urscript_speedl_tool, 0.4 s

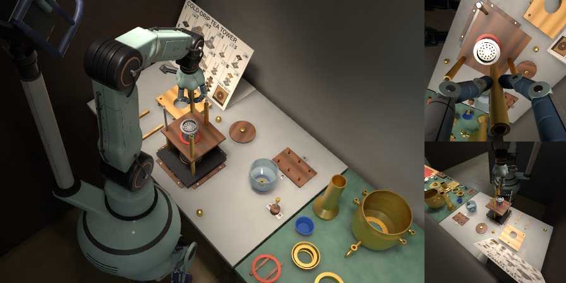R -62 1178 969, 1 100 0, 74 -1 68, 10, tips 0 -12 146, 12 7 146, -12 7 145. Base. Camera 2256, 0 83 56, 100 -1 0

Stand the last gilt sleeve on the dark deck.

speedl(in_tool([0.146, -0.117, -0.073, -0.01, 0.01, -0.55]), a=5)
rq_move(255)
set_thumb([0.000, 0.000, 0.000])
set_index([0.000, 0.000, 0.000])
set_middle([0.002, 0.006, 0.004])
set_base([0.000, 0.000, 0.000])
